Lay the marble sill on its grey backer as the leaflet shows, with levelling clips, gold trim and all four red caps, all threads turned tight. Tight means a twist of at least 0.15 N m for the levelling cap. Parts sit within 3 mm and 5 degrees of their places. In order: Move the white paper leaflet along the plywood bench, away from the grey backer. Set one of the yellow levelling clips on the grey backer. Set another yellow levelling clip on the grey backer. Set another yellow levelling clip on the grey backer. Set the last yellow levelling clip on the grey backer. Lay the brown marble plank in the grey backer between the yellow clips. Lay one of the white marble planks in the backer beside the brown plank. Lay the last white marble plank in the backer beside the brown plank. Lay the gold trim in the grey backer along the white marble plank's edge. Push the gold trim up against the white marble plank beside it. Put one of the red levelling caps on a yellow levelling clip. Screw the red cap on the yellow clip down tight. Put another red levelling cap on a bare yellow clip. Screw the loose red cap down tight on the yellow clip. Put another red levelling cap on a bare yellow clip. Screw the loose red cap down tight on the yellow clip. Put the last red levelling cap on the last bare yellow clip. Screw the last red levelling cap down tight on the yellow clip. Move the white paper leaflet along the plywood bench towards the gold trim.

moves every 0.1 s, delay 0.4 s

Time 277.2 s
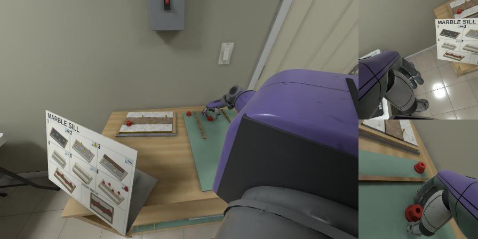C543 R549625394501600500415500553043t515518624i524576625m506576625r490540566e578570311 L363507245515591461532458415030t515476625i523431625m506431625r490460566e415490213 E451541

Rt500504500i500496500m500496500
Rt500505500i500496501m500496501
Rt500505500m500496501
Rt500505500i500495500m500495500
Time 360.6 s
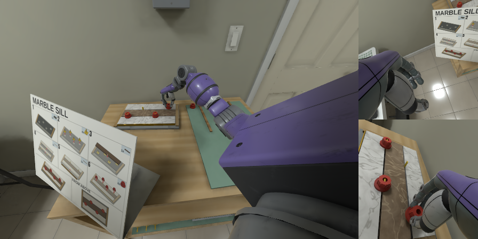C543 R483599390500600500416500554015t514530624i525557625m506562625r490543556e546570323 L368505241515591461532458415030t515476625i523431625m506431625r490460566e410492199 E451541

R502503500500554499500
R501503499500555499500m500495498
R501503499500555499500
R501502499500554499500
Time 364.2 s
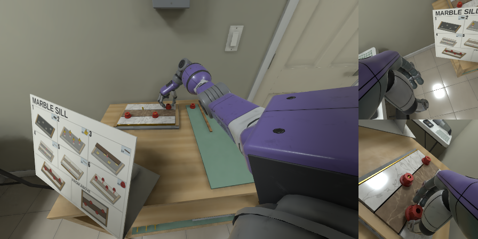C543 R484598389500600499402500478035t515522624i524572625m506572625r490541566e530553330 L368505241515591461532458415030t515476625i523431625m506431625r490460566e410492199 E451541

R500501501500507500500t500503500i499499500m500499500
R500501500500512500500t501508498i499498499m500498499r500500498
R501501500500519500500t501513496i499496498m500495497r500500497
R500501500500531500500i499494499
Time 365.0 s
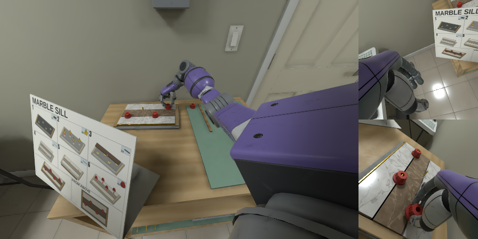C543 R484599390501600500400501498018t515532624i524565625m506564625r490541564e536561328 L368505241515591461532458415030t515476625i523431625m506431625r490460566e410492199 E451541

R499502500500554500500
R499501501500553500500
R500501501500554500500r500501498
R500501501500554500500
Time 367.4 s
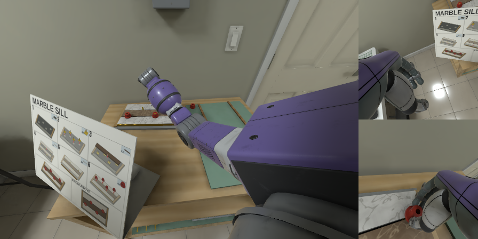C543 R483599390500600500567500575021t514528625i523564625m506564625r490543557e513574315 L368505242515591461532458415030t515476625i523431625m506431625r490460566e410492199 E451541

R499500500499441501500t501501500r500499504
R500500500499441501500m500501501r500500503
R500499501499441502500
R500498501499443502500
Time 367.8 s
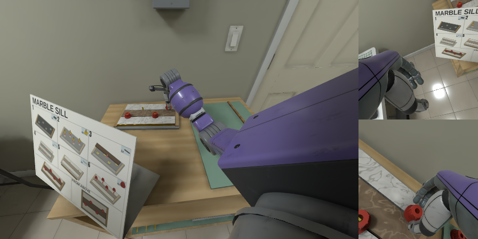C543 R484599390502600500474501597035t514521624i523571625m506571625r490541562e532581315 L368505241515591461532458415030t515476625i523431625m506431625r490460566e410492199 E451541

R499498501499451502500
R499499500499462502500
R500499500500467501500
R500499500500473500500
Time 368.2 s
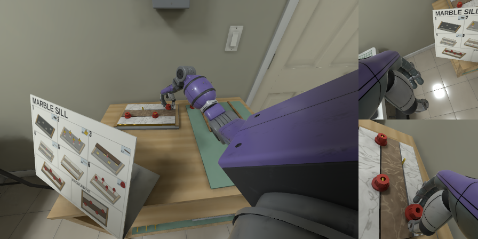C543 R484600390502600500415502552035t515522624i523572626m506572625r490540566e541574320 L368505241515591461532458415030t515476625i523431625m506431625r490460566e410492199 E451541

R500499500500486500500
hold
hold
hold
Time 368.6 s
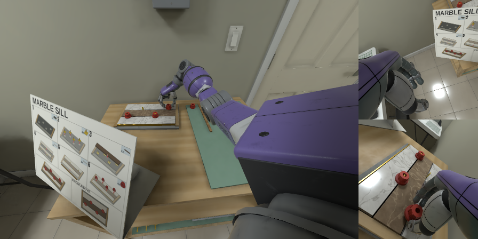C543 R483599390500600500400500491035t515522624i523572626m506572626r490540566e533559328 L368505241515591461532458415030t515476625i523431625m506431625r490460566e410492199 E451541

R500501500t500504501i500495500m500495500
R500501500500502500500t500509501i500489500m500489500
R500501500500505500500t500503500i500496499m500497499
R501501500501507500500t500507499i500496499m500496499r500500499
R500501500501512500500t501512497i499494498m500494498r500500497
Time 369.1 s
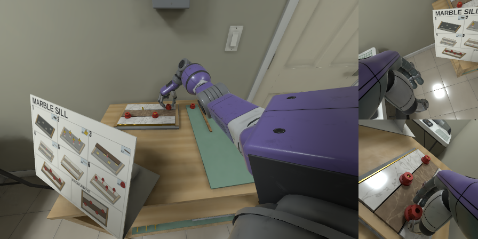C543 R483599390500600500402500479035t515522624i523572626m506572626r490540566e529553330 L368505241515591461532458415030t515476625i523431625m506431625r490460566e410492199 E451541

R500501500500518500500t501516496i499491499m500491498
R500501500500530500500t501511497i499493499m500494498r500500497
R500501500500543500500t502513496m499494497r500500497
R501502500500550500500i499494498
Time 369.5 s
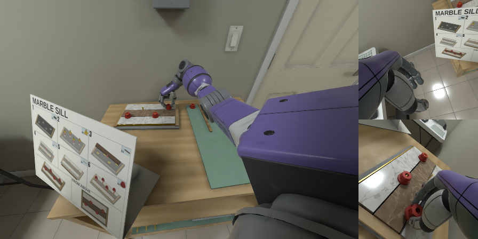C543 R484599390500600501401500487020t515529624i524564625m506565625r490541565e531557329 L368505241515591461532458415030t515476625i523431625m506431625r490460566e410492199 E451541

R501502501500553501500r500500497e509529481
R500502501500553500500m500494498r500501497
R500502500500554500500
R500501500501553499500r500501498
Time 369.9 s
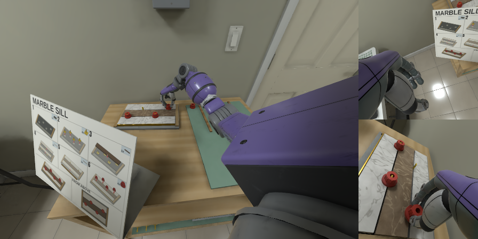C543 R483599390501600500404501528017t514530624i524562625m506563625r490541562e540569324 L368505241515591461532458415030t515476625i523431625m506431625r490460566e410492199 E451541

R500501501500553499500
R500501501500554499500r500501498
R500501501500553499500
R500501501500553499500
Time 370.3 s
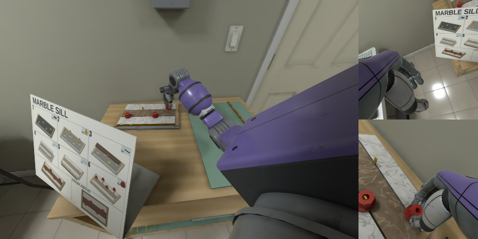C543 R484600390500600500452500588016t515531624i524562625m506562625r490541558e541579317 L368505241515591461532458415030t515476625i523431625m506431625r490460566e410492199 E451541

R500501501500554499500
R500501500500549499500
R500501500500543499500
R500501500500536499500
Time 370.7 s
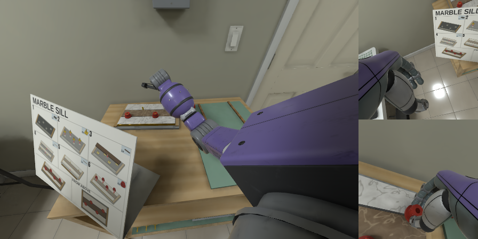C543 R484600390499600500537501593017t514530624i524562625m506562624r490543556e525580315 L368505241515591461532458415030t515476625i523431625m506431625r490460566e410492199 E451541

R500501500500519499500e480476503
Rt504512497i499496499m500497499r500501500
Rt504511497
Rt504512497
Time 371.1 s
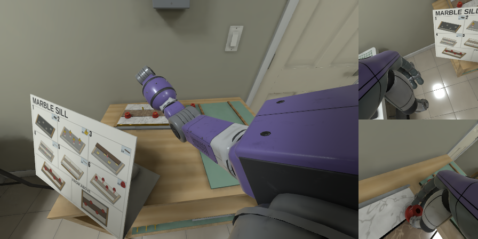C543 R484600390499600500585501553016t514530624i524561625m506562624r490543556e507567317 L368505241515591461532458415030t515476625i523431625m506431625r490460566e410492199 E451541

R500500500500499500500t502507498i499497499m500498499
R500499500500497500500t500501500i500499500m500499500
R500498501500491500500t499499500i500501500m500501500
R500498501500478500500t500499500i500501500m500501500
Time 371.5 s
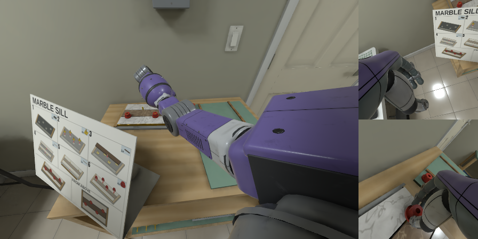C543 R484600390500600500592500538017t514530624i524562625m506562625r490543556e501561317 L368505241515591461532458415030t515476625i523431625m506431625r490460566e410492199 E451541

R500499500500464500500t500498500i500502500m500502500
R500500499499452500500t500498500i500503500m500503500
R501501500499443500500t500494500i500508500m500507500r500498503
R501500500500442501500r500499505e550524496
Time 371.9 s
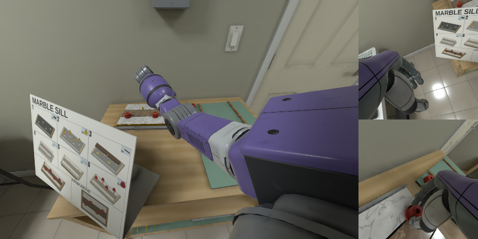C543 R483599390500600500588500548020t514528624i524563625m506563625r490543556e503564317 L368505241515591461532458415030t515476625i523431625m506431625r490460566e410492199 E451541

R500500500500440501500m500505500r500499505
R500500500500441501500t501499500i500502500r500499505
R500500500500441501500r500499505
R500499500499441501500r500499504
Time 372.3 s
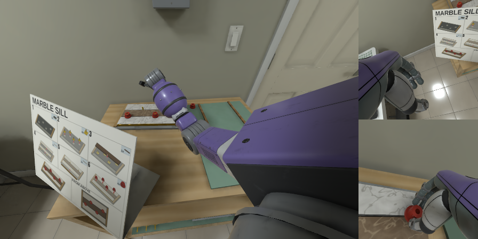C543 R484599390501600500533500595029t514524624i524568625m506568625r490542557e517579313 L368505241515591461532458415030t515476625i523431625m506431625r490460566e410492199 E451541

R500499501499440501500
R501499502499441501500r500499501
R501500501499445501500
R500499501499456502500
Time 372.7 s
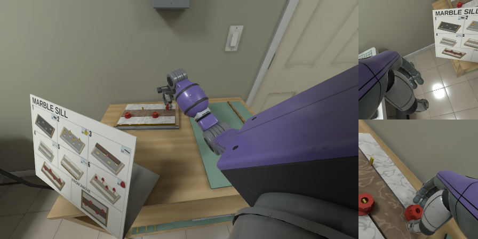C543 R483599389501600500448500585035t515522624i524571625m506572625r490541564e536582315 L368505241515591461532458415030t515476625i523431625m506431625r490460566e410492199 E451541

R500499501500465501500
R500500500500467500500
R499500500500476500500
R499499500500489500500
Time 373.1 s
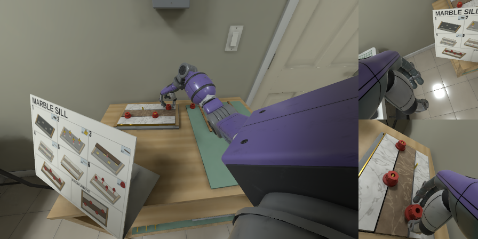C543 R484599390501600500402501518035t515522624i524572625m506572625r490540566e539570323 L368505241515591461532458415030t515476625i523431625m506431625r490460566e410492199 E451541

R501500500
hold
hold
hold
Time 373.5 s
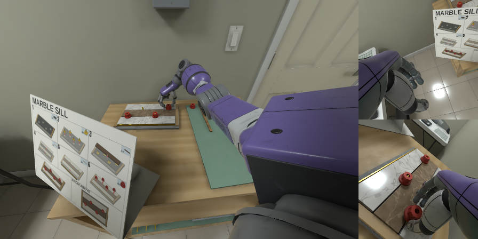C543 R483599390500600500402500480035t515522624i524572625m506572625r490540566e529554330 L368505241515591461532458415030t515476625i523431625m506431625r490460566e410492199 E451541

R500501500500501500500t500503500i500497500m501497500
R500502500500502500500t500509500i500491500m501492500
R500502500500505501500t500504500i500496500m500497500
R500501500500507500500t500506499i500498499m500498499r500500499
R501501500500512500500t500501500i500498500m500498500r500500501
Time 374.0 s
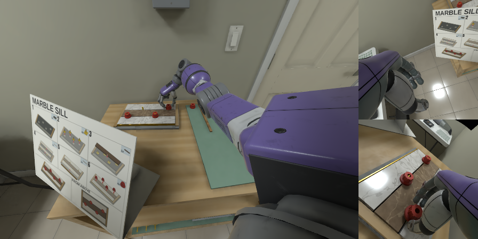C543 R484599390500600500402500478035t515522624i524572625m506572625r490540566e529553330 L368505241515591461532458415030t515476625i523431625m506431625r490460566e410492199 E451541

R500500500500518500500t500504500i500496500m500496500
R500501500500531500500t500498501r500500501
R500501500500543500500t500498500i499500500m500496500e522539479
R500501499500549500500t501505499i500498500m500499500r500500499
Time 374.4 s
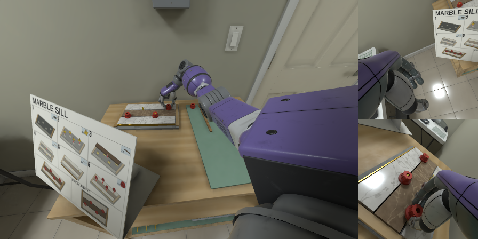C543 R484600390500600500401500483023t515528624i524566625m506567625r490540566e531557329 L368505241515591461532458415030t515476625i523431625m506431625r490460566e410492199 E451541

R500502500500552500500t501511497i499496499m500497499r500500497
R500502500500553500500t501516496i499493498m499495498
R500502500500554500500t501514496m499494497r500500497e485520485
R500502501500553500500i499492497m499493497r500500497
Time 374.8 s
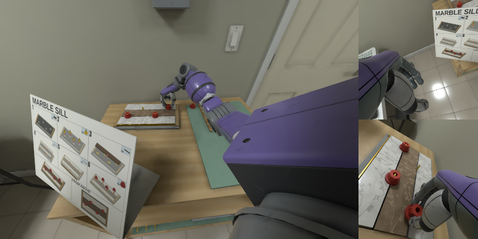C543 R484600390500600500404500528021t515528625i524564625m506563625r490540567e539570323 L368505241515591461532458415030t515476625i523431625m506431625r490460566e410492199 E451541

R500501501500554500500i499491497
R500501501500554500500m500494498r500500497
R500501501500554499500
R500501501499554499500t501514496m500496499r500501497
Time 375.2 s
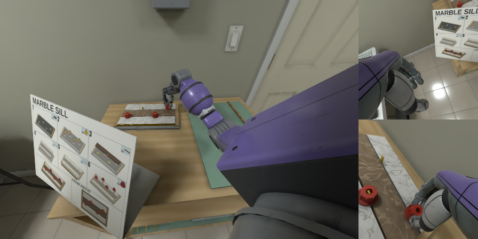C543 R484600390500600500442500582018t515531624i524564626m506563625r490540564e539581316 L368505241515591461532458415030t515476625i523431625m506431625r490460566e410492199 E451541

R500501500499553499500
R500501500500550499500
R500501500500545499500i498493498r500501498
R500501500500534499500
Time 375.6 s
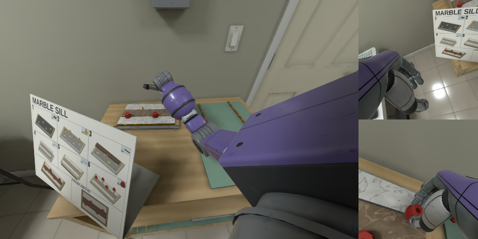C543 R484600390499600500528500596017t515530624i524563625m506562624r490540560e523581313 L368505241515591461532458415030t515476625i523431625m506431625r490460566e410492199 E451541

R500500500500519500500
Rr500501499
hold
hold
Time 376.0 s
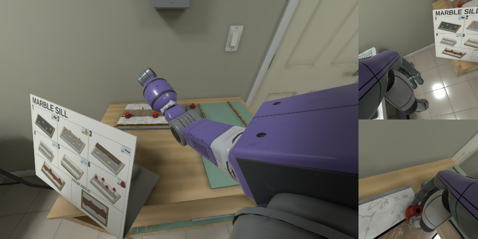C543 R484600390499600500585500553017t514530624i524562625m506562624r490541558e505568316 L368505241515591461532458415030t515476625i523431625m506431625r490460566e410492199 E451541

R500499500500498499500t501509498i499495499m500497499
R500498500500494499500t500501500i500499500m500499500
R500498500500481500500t500499500i500501500m500501500
R500499500499468500500t500499500i500502500m500501500
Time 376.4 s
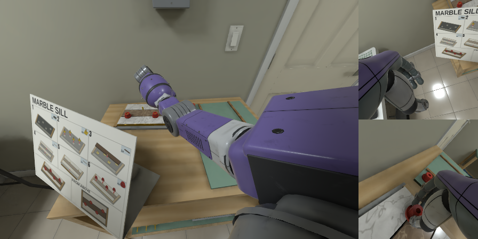C543 R484600390499600500593500538017t514530624i524563625m505562625r490543556e502562317 L368505241515591461532458415030t515476625i523431625m506431625r490460566e410492199 E451541

R501499500499458500500t499498500i500503500m500502500e535536492
R500500500500452500500t499498500i500503500m500503500
R500500500500450500500t500493500i500507500m500507500r500499503
R500500500500450500500t500495500r500499505
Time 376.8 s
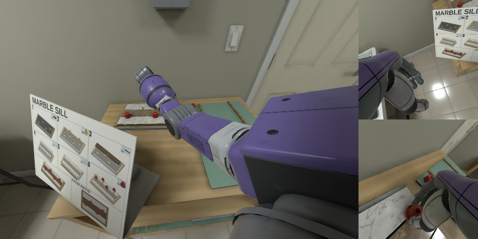C543 R484600390500600500587500549019t515529625i524563626m505563625r490543556e504566316 L368505241515591461532458415030t515476625i523431625m506431625r490460566e410492199 E451541

R500500500499449501500t501496500m501505500r500499505
R500500500499450501500r500499506
R500500500499450501500r500499505
R500500501499450501500r500499504
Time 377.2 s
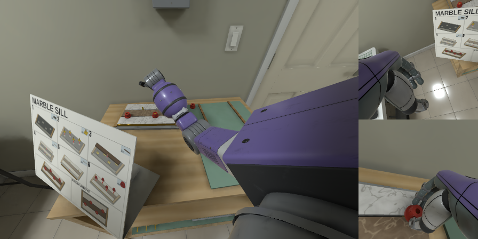C543 R484600390501600500536500593026t514525625i524567626m505567625r490542556e520580313 L368505241515591461532458415030t515476625i523431625m506431625r490460566e410492199 E451541

R501500501499450501500
R501500501499449501500
R500500501499450501500
R500499501499450502500
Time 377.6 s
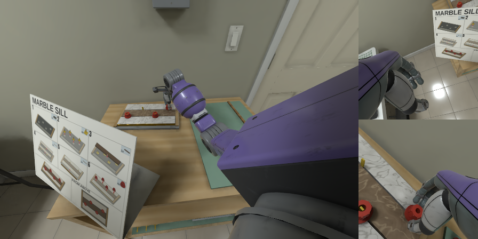C543 R483600389501600500462501592035t515522625i524572626m506572625r490541564e535582315 L368505241515591461532458415030t515476625i523431625m506431625r490460566e410492199 E451541

R500499500499457501500
R500499501500465501500
R500500501500469500500
R500500500500479500500
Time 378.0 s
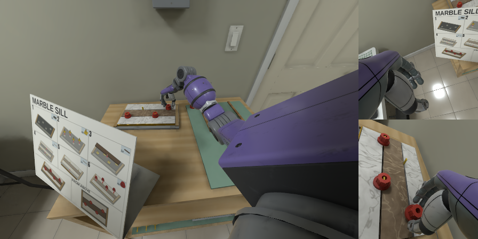C543 R483600390502600500409501541035t515522625i524572626m506572625r490540566e540573321 L368505241515591461532458415030t515476625i523431625m506431625r490460566e410492199 E451541

R500500499500492500500
hold
hold
R501501501500501500500t500502500i500498500m500499500
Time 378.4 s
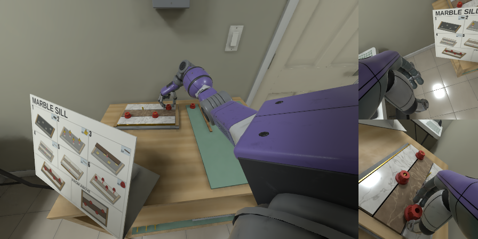C543 R483600390500600500401500485035t515522625i524572626m506572625r490540566e531557329 L368505241515591461532458415030t515476625i523431625m506431625r490460566e410492199 E451541

R501501501500502500500t500508500i500492500m500493500
R501501501500504500500t500509500i500491500m500491500
R501500500500507500500t500505499i500497499m500498499
R500501500500512500500t500501500i500498500m500499500
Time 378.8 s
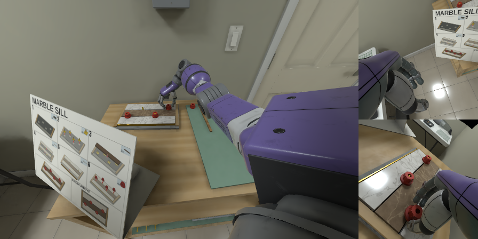C543 R483600390500600500402500478035t515522625i524572626m506572625r490540566e529554330 L368505241515591461532458415030t515476625i523431625m506431625r490460566e410492199 E451541

R500501500500519500500t500504500m500496501
R500501500500531500500t500503500i499500500m500496501
R500501500500543500500t500499500i500501500m500496500
R500502499500549500500t501505499i499495499m500499499
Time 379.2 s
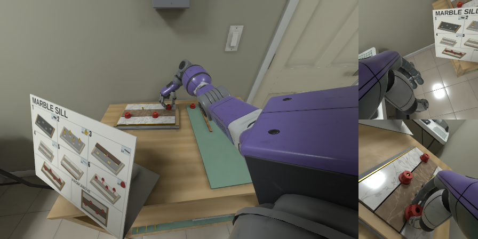C543 R484600390500600500401500484020t515529624i524565626m506565625r490540566e531556329 L368505241515591461532458415030t515476625i523431625m506431625r490460566e410492199 E451541

R500502499500552500500t502511497i499492499m500496498r500500497e509530479
R500502500500552500500t502516495i499491498m499495497
R500502500500553500500r500500497
R500501500501553500500t502515496i499491497m499494498r500500497
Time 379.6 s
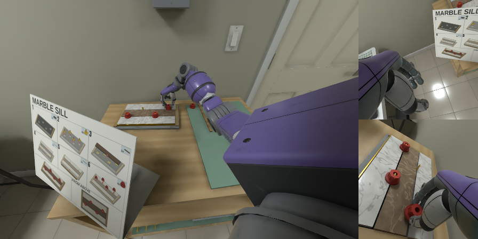C543 R484600390501600500404501528020t515530625i523565626m507563626r490540566e540570323 L368505241515591461532458415030t515476625i523431625m506431625r490460566e410492199 E451541

R499501501501553500500
R499501501500553499500r500500497
R499501501500554499500
R499501501500555499500m501497499r500501497
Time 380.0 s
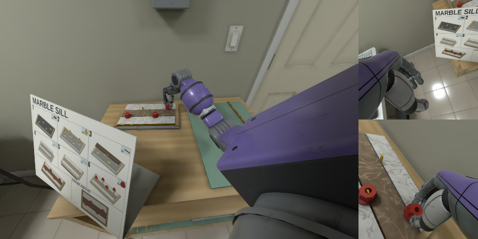C543 R484600390500600500451500587016t514531624i524564626m506562624r490540563e540580316 L368505241515591461532458415030t515476625i523431625m506431625r490460566e410492199 E451541

R500501501500554499500
R500501501500548499500t505516495r500501498
R500501502500545499500
R500501502500536499500t506516495i499494498r500501499e466459508
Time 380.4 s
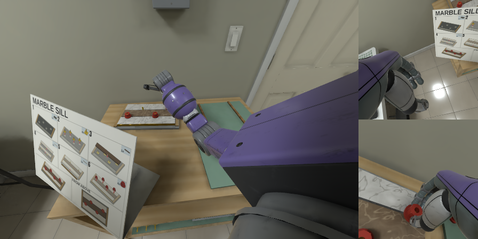C543 R484600390499600500527500596016t513530624i524562625m505560624r490540559e525581314 L368505241515591461532458415030t515476625i523431625m506431625r490460566e410492199 E451541

R500501501500519499500
hold
hold
Rt507516496r500501499
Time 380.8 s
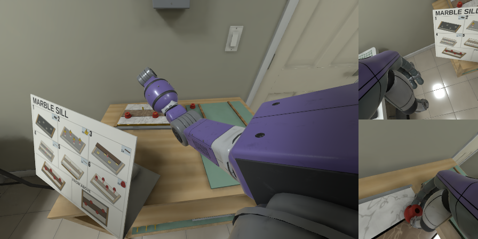C543 R484600390499600501580500560016t512530624i524561625m507561625r490541557e506568316 L368505241515591461532458415030t515476625i523431625m506431625r490460566e410492199 E451541

R500500502t505510498i499496499m500498499
R500499502499497499500t501502500i500499500m500499500r500499500
R500498502499490499500t500499500i500501500m500501500r500499501
R500498501499477500500t500499500i500502500m500502500
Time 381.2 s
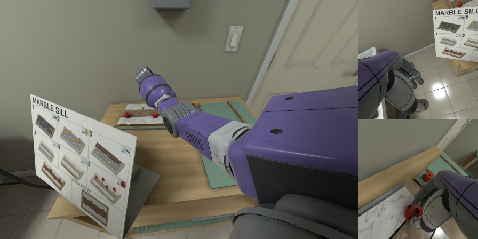C543 R484600390500600501592500538016t512530624i524561625m507561625r490542556e501562317 L368505241515591461532458415030t515476625i523431625m506431625r490460566e410492199 E451541

R500499500499464500500t500499500i500503500m500503500
R500500500499451500500t500499500i500503500m500503500
R500500500499443500500t501493499i500507500m500508500r500499503
R500500500500441500500t502494499i500507500r500499505
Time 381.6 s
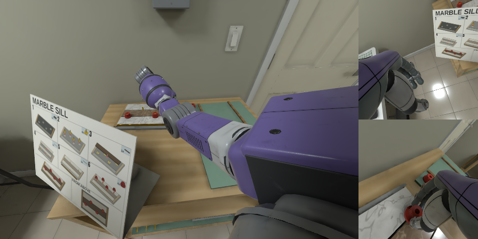C543 R484600390500600500590499544019t512528625i524562625m507561625r490542556e502564316 L368505241515591461532458415030t515476625i523431625m506431625r490460566e410492199 E451541

R500500500500439501500t502496500m500506500r500499505
R500499500499440501500r500499506
R500499500499440501500i500501500
R500499500499441501500t501501500r500500503
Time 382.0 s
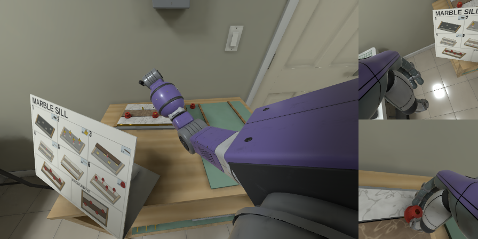C543 R484600390501600499544500590026t512525625i524566625m507566625r490542557e516579313 L368505241515591461532458415030t515476625i523431625m506431625r490460566e410492199 E451541

R500500500499440501500
R500499501499440502500r500500501
R500499501499444502500
R500498501499455502500
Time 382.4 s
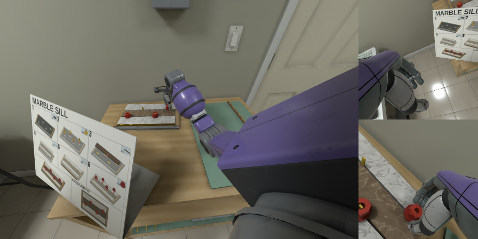C543 R484600390502600500458501591035t514521624i524571625m507572625r490540564e534583314 L368505241515591461532458415030t515476625i523431625m506431625r490460566e410492199 E451541

R500499501499465501500
R500500501500470500500
R500499500500476500500
R500499499500486500500
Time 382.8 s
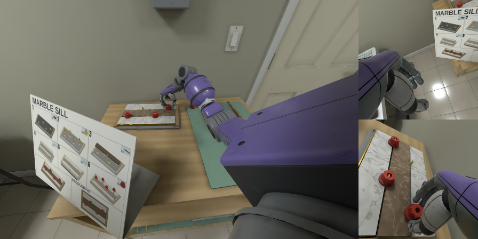C543 R484600390502600500404501527035t515522624i524572625m507572625r490540566e538571323 L368505241515591461532458415030t515476625i523431625m506431625r490460566e410492199 E451541

R500500500500496500500
hold
hold
R499501499500501500500t500505500i500495500m500496500
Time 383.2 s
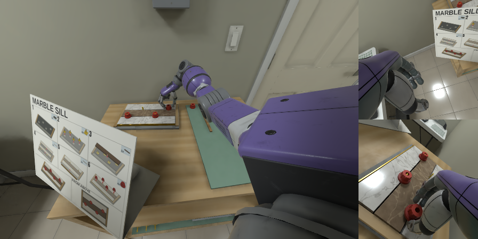C543 R484600390501600500402500482035t515522624i524572625m507572625r490540566e529555329 L368505241515591461532458415030t515476625i523431625m506431625r490460566e410492199 E451541

R499501499500502501500t500511500i500490500m500490500
R500501500500505501500t500503500i500499500m500499500
R500501501501507500500t501507498i499497499m500497499r500500499
R500501500500512500500t500499500i500496500m500497500r501500500
